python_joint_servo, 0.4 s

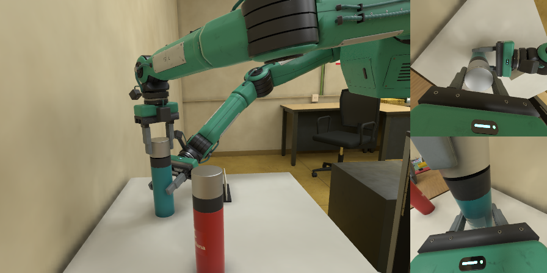R joints 68 -9 -120 41 -130 -19 -141, 707 250 84, 35 87 -34, 93 -37 0, 57. L joints 81 35 -91 75 84 -82 2, 705 245 202, 0 0 -100, -62 -79 0, 57. Torso joints 753. Camera 439 885 388, 20 -95 -23, -98 -20 -4
right.servo_j([1.193, -0.155, -2.100, 0.711, -2.277, -0.328, -2.453])
right.gripper.move(0.057)
left.servo_j([1.420, 0.615, -1.580, 1.306, 1.472, -1.438, 0.030])
left.gripper.move(0.057)
torso.move(0.753)

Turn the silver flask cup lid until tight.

right.servo_j([1.193, -0.159, -2.108, 0.705, -2.278, -0.332, -2.443])
right.gripper.move(0.040)
left.servo_j([1.425, 0.614, -1.596, 1.302, 1.483, -1.427, -0.942])
left.gripper.move(0.040)
torso.move(0.754)
